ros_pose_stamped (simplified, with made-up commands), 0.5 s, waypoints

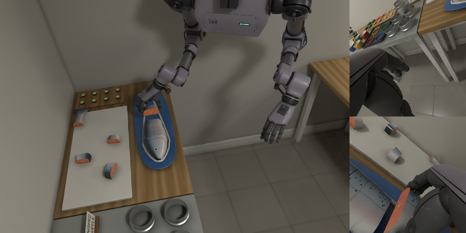R 190 -352 100, 0 1 -100, 52 -86 -1, 73, tips 14 4 125, 25 94 127, 5 90 125, -12 43 56, -28 40 51. L 219 235 149, 0 0 -100, -90 44 0, 96, tips 15 12 123, 26 -105 124, 5 -106 125, -16 -106 122, -40 -102 103. Base. Camera 1114 200 1027, -67 -31 -68, -35 93 -8
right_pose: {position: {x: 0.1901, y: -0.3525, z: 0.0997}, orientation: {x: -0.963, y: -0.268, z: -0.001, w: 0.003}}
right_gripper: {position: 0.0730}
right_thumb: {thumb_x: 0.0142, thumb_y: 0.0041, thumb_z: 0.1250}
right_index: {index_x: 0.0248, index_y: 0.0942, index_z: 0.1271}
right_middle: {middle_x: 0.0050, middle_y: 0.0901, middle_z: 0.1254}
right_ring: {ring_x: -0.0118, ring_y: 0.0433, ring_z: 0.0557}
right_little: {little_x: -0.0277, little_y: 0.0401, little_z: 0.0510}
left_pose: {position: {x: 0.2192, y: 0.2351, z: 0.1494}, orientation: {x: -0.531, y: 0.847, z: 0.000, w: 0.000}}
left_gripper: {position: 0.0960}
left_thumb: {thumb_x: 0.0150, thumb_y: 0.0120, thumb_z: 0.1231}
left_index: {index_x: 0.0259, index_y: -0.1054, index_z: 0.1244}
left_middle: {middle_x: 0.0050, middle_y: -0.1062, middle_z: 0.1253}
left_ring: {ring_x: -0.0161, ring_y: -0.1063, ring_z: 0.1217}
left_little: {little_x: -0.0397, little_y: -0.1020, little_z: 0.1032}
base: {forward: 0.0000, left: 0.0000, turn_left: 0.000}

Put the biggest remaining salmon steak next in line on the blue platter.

right_pose: {position: {x: 0.1907, y: -0.3522, z: 0.0772}, orientation: {x: -0.963, y: -0.269, z: 0.000, w: 0.002}}
right_gripper: {position: 0.0589}
right_thumb: {thumb_x: 0.0151, thumb_y: 0.0166, thumb_z: 0.1250}
right_index: {index_x: 0.0252, index_y: 0.0935, index_z: 0.1275}
right_middle: {middle_x: 0.0050, middle_y: 0.0781, middle_z: 0.1242}
right_ring: {ring_x: -0.0116, ring_y: 0.0424, ring_z: 0.0557}
right_little: {little_x: -0.0273, little_y: 0.0393, little_z: 0.0509}
left_pose: {position: {x: 0.2195, y: 0.2352, z: 0.1493}, orientation: {x: -0.535, y: 0.845, z: 0.000, w: -0.002}}
base: {forward: -0.0003, left: 0.0000, turn_left: 0.000}
